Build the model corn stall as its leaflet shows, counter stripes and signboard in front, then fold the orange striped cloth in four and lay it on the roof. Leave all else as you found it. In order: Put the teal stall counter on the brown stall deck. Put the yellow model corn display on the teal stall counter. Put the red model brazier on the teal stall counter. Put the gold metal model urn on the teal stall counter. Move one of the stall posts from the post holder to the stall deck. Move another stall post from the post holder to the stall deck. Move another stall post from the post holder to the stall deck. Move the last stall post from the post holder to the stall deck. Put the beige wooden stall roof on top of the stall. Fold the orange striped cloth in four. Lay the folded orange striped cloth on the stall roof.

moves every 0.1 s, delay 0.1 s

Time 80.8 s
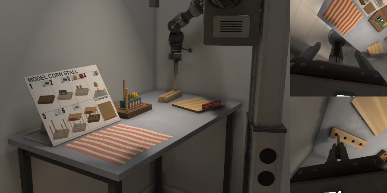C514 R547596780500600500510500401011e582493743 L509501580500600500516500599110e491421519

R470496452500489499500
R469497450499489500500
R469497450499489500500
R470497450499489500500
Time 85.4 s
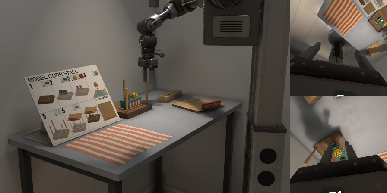C514 R505595709499600500562500422044e548497737 L508501580500600500516500599110e491421519

R549504499e536498510
R554510499e539500509
R555512498e539500507
R554512498
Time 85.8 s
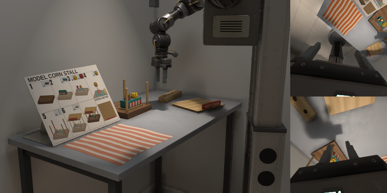C514 R524597709499600500562500422043e562495741 L508501580500600500516500599110e491421519

R554512497
R554513498
R555513498
R554512499
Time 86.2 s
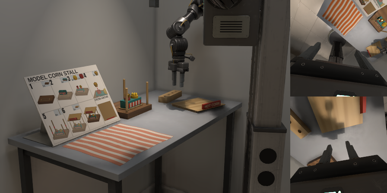C514 R549603708500600500562500422043e583495743 L508501580500600500516500599110e491421519

R554512499
R554512498
R555512498
R553511498
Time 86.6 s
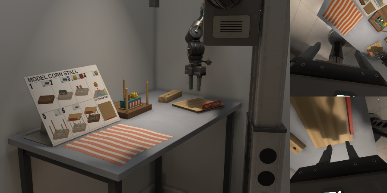C514 R569607707500600500562500422043e594492742 L508501580500600500516500599110e491421519

R546512499e509493499
R536512500500500500500e499498501
R524512499e494504502
R513510500e495507501
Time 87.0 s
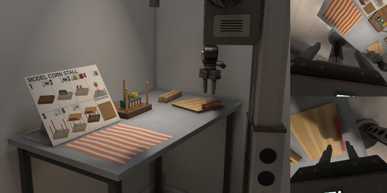C514 R587612707500600500562500422043e599489742 L509501580500600500516500599110e491421519

R506508499e495507501
R503506499e495506501
hold
R500502500
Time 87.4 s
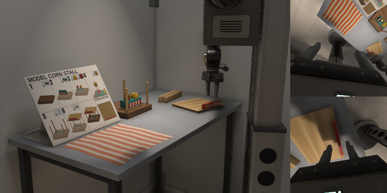C514 R590616707500600500562500422043e597492742 L508501580500600500516500599110e491421519

hold
hold
hold
hold
R500510499
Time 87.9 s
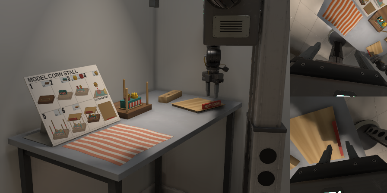C514 R589616707500600500562500422043e597492742 L508501580500600500516500599110e491421519

R500521499
R500526500
R500524501
R501519500
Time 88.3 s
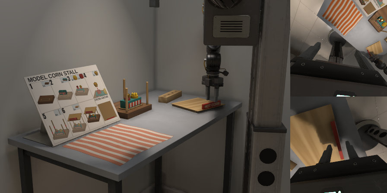C514 R589623707500600500562500422043e593499742 L508501580500600500516500599110e491421519

R501513499
R500508499
R500505500
hold
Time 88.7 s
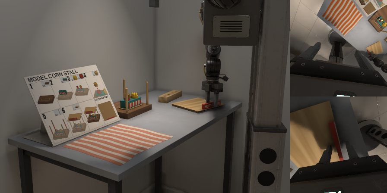C514 R589629707500600500562500422043e589505741 L508501580500600500516500599110e491421519

hold
R500500500500499500460
R501500500500499500460
R501500500500500500460
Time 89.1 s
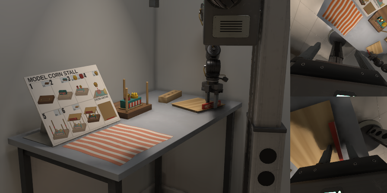C514 R589630707500600500563500422040e589505741 L508501580500600500516500599110e491421519

R500499500
hold
hold
hold
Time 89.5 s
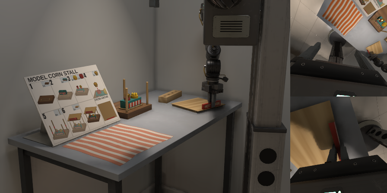C514 R590630707500600500563500422011e589505741 L508501580500600500516500599110e491421519

hold
R500488500
R500474500501499500500
R500459500501498500500
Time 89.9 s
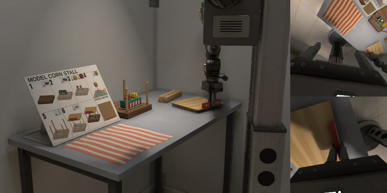C514 R589627707500600500563500422011e590504742 L508501580500600500516500599110e491421519

R499450499500497500500
R496445498500496500500
R489447497500496501500
R476453495500496500500
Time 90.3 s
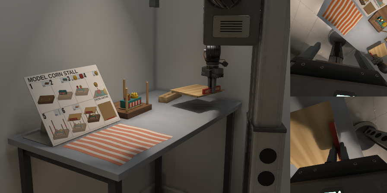C514 R588606706500600500566500425011e601486741 L508501580500600500516500599110e491421519

R464461493500496500500
R455471492500496500500
R449480491500496500500
R446487490500496500500
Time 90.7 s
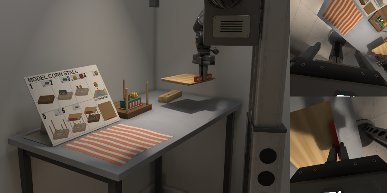C514 R574591703500600500570500429011e604478740 L508501580500600500516500599110e491421519

R445489490501497500500
R445490490501497500500
R444491489501497501500
R444491489500496501500
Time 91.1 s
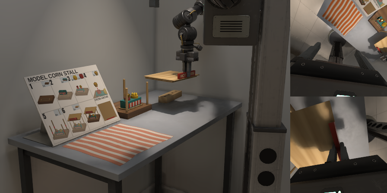C514 R552587700501600500574500432011e588492743 L508501580500600500516500599110e491421519

R444491488500496500500e445520496
R445491489501497500500e443509494
R445490489501497501500e443498491
R445490489500497501500e447491489
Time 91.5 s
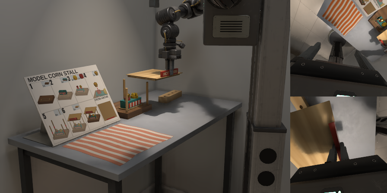C514 R529583695500600500577500436011e566500741 L508501580500600500516500599110e491421519

R446490489500496501500e448484486
R445492489501496501500e449482484
R447495490501497501500e451481481
R453501491501497501500e459482482
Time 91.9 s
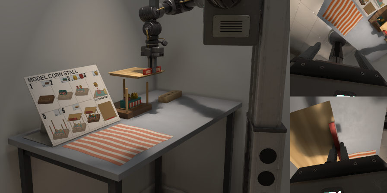C514 R506580691500600500580500440011e545495736 L508501580500600500516500599110e491421519

R463506493500497501500e467486483
R477510495500498501500e477492487
R489511498500498501500e487498492
R497509500
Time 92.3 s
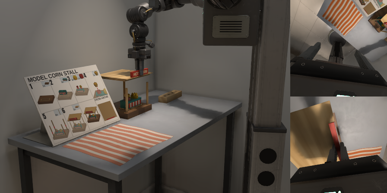C514 R493583688501600500582500443011e530489729 L508501580500600500516500599110e491421519

R500506500
R500504500
hold
hold
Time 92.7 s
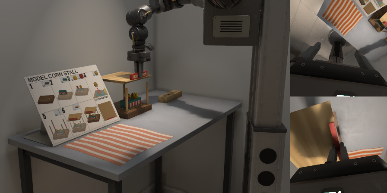C514 R492586688500600500583500444011e529490728 L508501580500600500516500599110e491421519

R500500499
hold
hold
hold
R505502498
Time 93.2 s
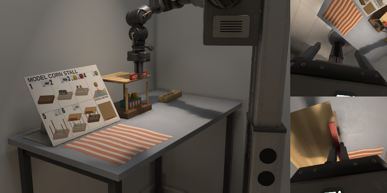C514 R492586688500600500583500444011e529490728 L508501580500600500516500599110e491421519

R509505496
R510505496
R507504497
R503506498
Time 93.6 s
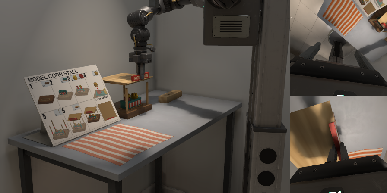C514 R495588687500600500583500444011e530492729 L508501580500600500516500599110e491421519

R501509499
R500510500
R500509500
R500508500
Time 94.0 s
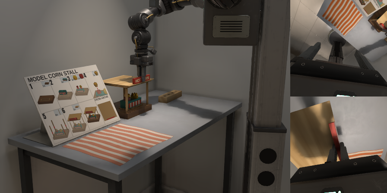C514 R496592687500600500583500444011e530494728 L508501580500600500516500599110e491421519

R500507500
R500504500
hold
hold
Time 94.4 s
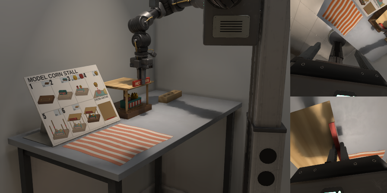C514 R496594687500600500583500444011e529496728 L508501580500600500516500599110e491421519

hold
R500501500500499500514
hold
R501501500500500500500
hold
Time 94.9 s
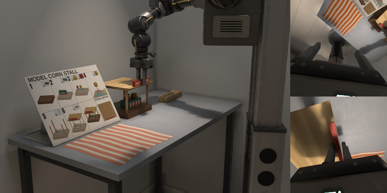C514 R496594687500600500583500444025e529496728 L508501580500600500516500599110e491421519

R500497499 L500501499500499500460
R500487499 L500508497500496500460
R500477500500499500500 L499517494500491500460
R500478500500493500500 L498527490500486500500
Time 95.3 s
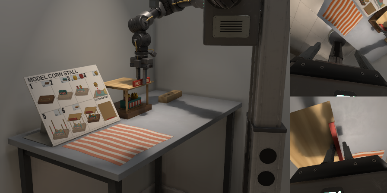C514 R496592687500600500583500444025e530495728 L508502580500600500513500599110e491422519

R499485499500487500520 L498533487500483500460
R499492498500483500500e498492499 L497536486500482500464
R498493497500481500500 L497538486500481500500
R498493495500481500500 L497538487500481500500
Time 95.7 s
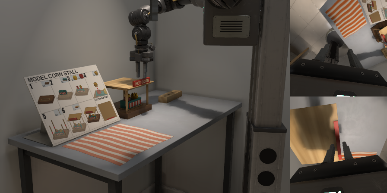C514 R496585686499600500591500458029e530490729 L507515575500600500491500600052e484429519

R498493494500481500500 L498537487500481500500
R497493493500483500500 L499531488500483500500e489520500
R497493492500486499500 L499526490500486501500e492512500
R497493492500488500500 L499524491500488500500e510484506
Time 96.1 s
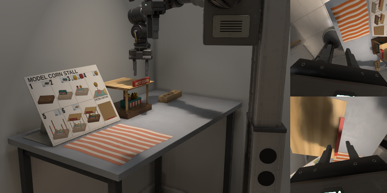C514 R495583684499600500599501483045e528489728 L506530570500600500465501594045e478440519

R497493493500489500500 L500524492500489500500e531452518
R497494493500489500500 L500522493500489500500e549437535
R498494493500488500500 L501521493500489500500e558443556
R498493493500487500500 L498522492500487500500e555462570
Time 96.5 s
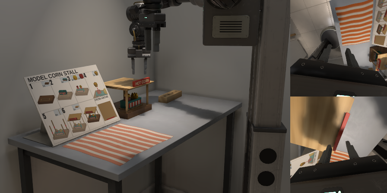C514 R493580681500600500600500500045e526487726 L506540566500600499450501587045e488426527

R496493492500484500500 L495528489500483500500e522495554
R494493490500482500500 L494534486500481500500e480526520
R493493488500481500500 L495538484501481499500e458542496
R494493488501482500500e491490493 L495538484501481500500e456547488
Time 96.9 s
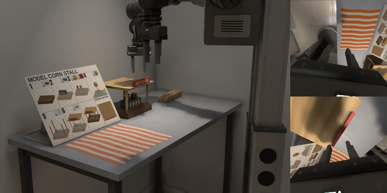C514 R492577678500600499598500522045e522485724 L506552562500600498432501573045e496422548

R496493491501485500500e491486492 L497538485501481501500e459550486
R499494494500488500500e493486493 L499537487501481501500e463552484
R500496497499491500500 L500537488500480501500e466554481
R500498498500494500500 L499537488499480501500e470556479
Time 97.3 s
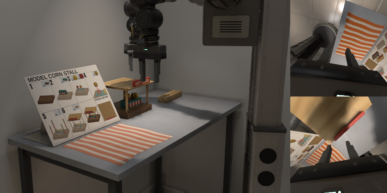C514 R490574674500600500590500543045e519480721 L504568556501600500414500552045e479442541

R499499499500497500500 L497537487500481500500e476556475
L496536486500482500500e480552472
L497531487500485501500e486547474
L499524491500488501500e491538478
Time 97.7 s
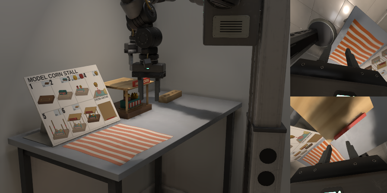C514 R490574673500600500588500548045e519479720 L503583551501600500403501526045e468464531

L500516495500491500500e495526483
L500510497500494500500e497517486
R500500500 L500506498500497500500e498513489
L500504498500498500500e499508492
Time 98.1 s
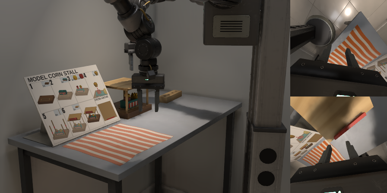C514 R490574673500600500588500548045e519479720 L502591548500600500401500512045e466476523

Le500504499
hold
hold
hold
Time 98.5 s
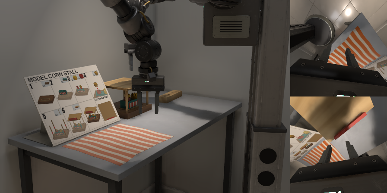C514 R490574673500600500588500548045e519479720 L502592547500600500401500511045e465479521

hold
B500500494
B500500483
B500500470
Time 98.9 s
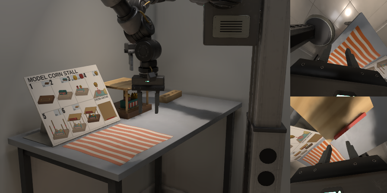C514 R490574674500600500588500548045e519479720 L502592548500600500401500511045e465478522

R501500502 L500499502 B500500457
R502500503 B500500446
B500500437
L501500501 B500500430
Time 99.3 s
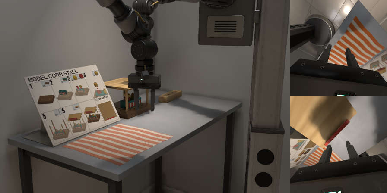C514 R502574685500600500593500537045e536479728 L499592558500600500403500523045e459478536

R501500500 B500500426
B500500424
B500500423
L500500500 B500500424
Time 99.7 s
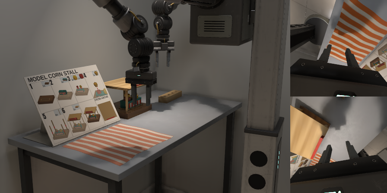C514 R526574701500600500599500516045e569479735 L496592578500600500410500543045e452478565

B500500430
B500500436
B500500444
R499499499 B500500455
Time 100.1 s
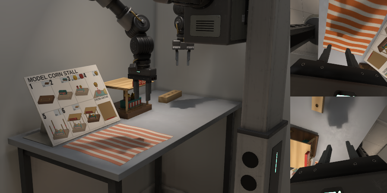C514 R553574711500600500600500495045e602479736 L497592598500600500421500561045e452478594

B500500468
R498500499 L499500498 B500500482
B502500493
B512500499
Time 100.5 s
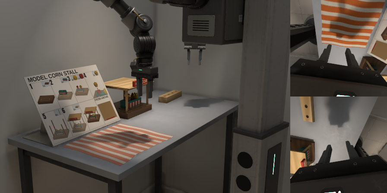C514 R566574714499600500599501485045e617479734 L499592607500600500428500569045e454478608

R498499500 B527500501
L498501502500500500500 B541500501
R495503505499499499500 L496502505 B545500501
B541500501
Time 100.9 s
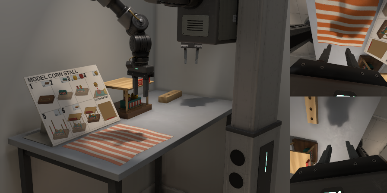C514 R560573720499600501599501485045e611479741 L493591613500600501428499569045e447479616

B528500500
R505497495 B512500501
B502500506
B499500515
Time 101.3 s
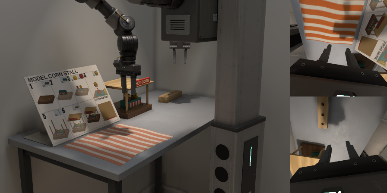C514 R548575732501600499599499486045e602479750 L482592625501600499428501569045e439478625

B499500526
R497499499 B499500536
L493503504 B500500546
B501500555
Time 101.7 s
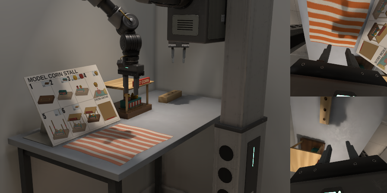C514 R543573727499600500600501492045e591479751 L484591615499600501423499564045e437478615

L498501500 B501500561
B500500567
R504497496 B499500572
B499500578
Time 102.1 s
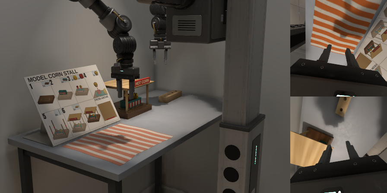C514 R515574719500600500599500513045e555479751 L480592598500600500412500547045e437479583

R498501500 B500500580
B500500582
B500500582
B500500583
